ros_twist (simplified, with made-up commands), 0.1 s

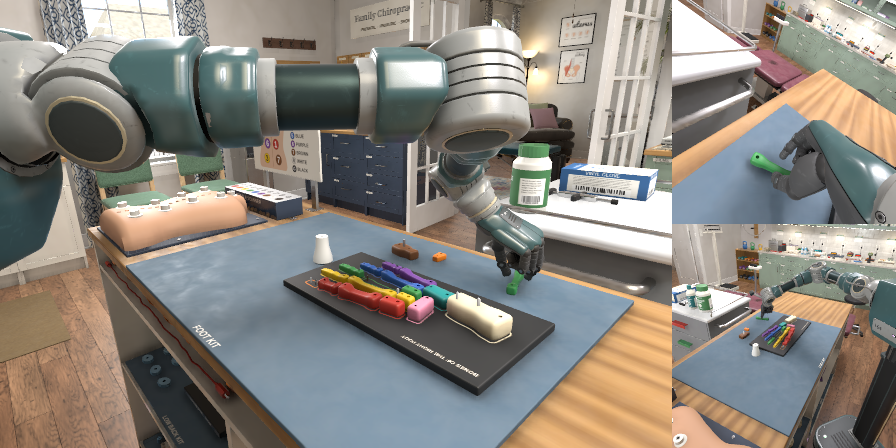R 355 -707 39, 21 -14 -97, -55 -83 0, 11, tips 15 29 124, 15 65 126, 6 44 74, -10 40 66, -21 40 59. Base. Camera -339 -373 362, 95 0 -30, -1 -100 -4

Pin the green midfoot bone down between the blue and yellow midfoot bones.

twist: {linear: {x: 0.002, y: 0.005, z: -0.029}, angular: {x: 0.00, y: 0.00, z: 0.00}}
gripper: {position: 0.004}
thumb: {thumb_x: 0.000, thumb_y: 0.000, thumb_z: 0.000}
index: {index_x: 0.000, index_y: -0.017, index_z: 0.000}
middle: {middle_x: 0.000, middle_y: 0.000, middle_z: 0.000}
ring: {ring_x: 0.000, ring_y: 0.000, ring_z: 0.000}
little: {little_x: 0.000, little_y: 0.000, little_z: 0.000}
cmd_vel: {linear: {x: 0.000, y: 0.000}, angular: {z: 0.00}}
